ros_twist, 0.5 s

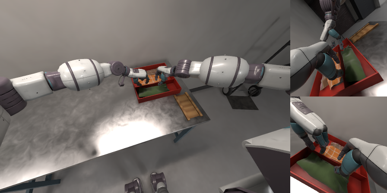R 675 -252 101, 7 22 -97, 99 13 10, 16, tips 21 33 153, 23 83 155, 8 55 93. L 684 -137 100, 14 -25 -96, -4 97 -25, 15, tips 22 -33 153, 23 -83 155, 9 -54 92. Base. Head -14 54. Camera 163 -18 673, 56 -14 -81, -25 -97 0

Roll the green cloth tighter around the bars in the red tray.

right_twist: {linear: {x: -0.007, y: -0.029, z: 0.043}, angular: {x: -0.06, y: 0.17, z: 0.07}}
right_gripper: {position: 0.023}
right_thumb: {thumb_x: 0.000, thumb_y: -0.009, thumb_z: 0.000}
right_index: {index_x: -0.001, index_y: 0.009, index_z: 0.000}
right_middle: {middle_x: 0.000, middle_y: 0.000, middle_z: 0.000}
left_twist: {linear: {x: -0.003, y: 0.017, z: 0.047}, angular: {x: 0.04, y: 0.14, z: 0.02}}
left_gripper: {position: 0.024}
left_thumb: {thumb_x: 0.000, thumb_y: 0.012, thumb_z: 0.000}
left_index: {index_x: -0.002, index_y: -0.009, index_z: 0.000}
left_middle: {middle_x: 0.000, middle_y: 0.000, middle_z: 0.000}
cmd_vel: {linear: {x: 0.000, y: 0.000}, angular: {z: 0.000}}
head: {pan: 0.00, tilt: 0.00}
